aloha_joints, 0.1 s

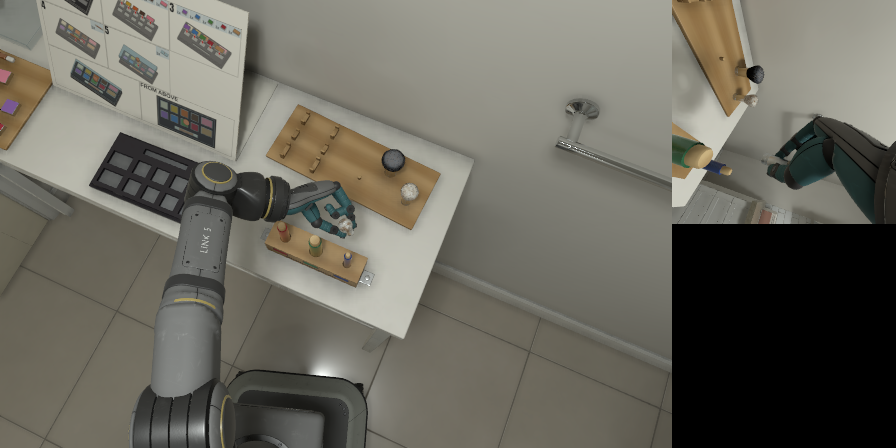R joints -15 19 -6 99 -65 82 56, 460 -110 176, -46 -65 -60, 76 -64 11, 3, tips 13 28 104, 13 48 106, 5 38 53. Torso joints 524. Camera 229 -115 947, 29 3 -96, 9 -100 0
[-0.269, 0.329, -0.101, 1.726, -1.127, 1.424, 0.984, 0.04, 0.013, 0.028, 0.104, 0.013, 0.048, 0.106, 0.005, 0.038, 0.053, 0.524]

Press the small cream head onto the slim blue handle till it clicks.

[-0.243, 0.315, -0.107, 1.745, -1.018, 1.461, 1.012, 0.00, 0.016, 0.056, 0.090, 0.020, 0.017, 0.088, 0.005, 0.038, 0.053, 0.524]
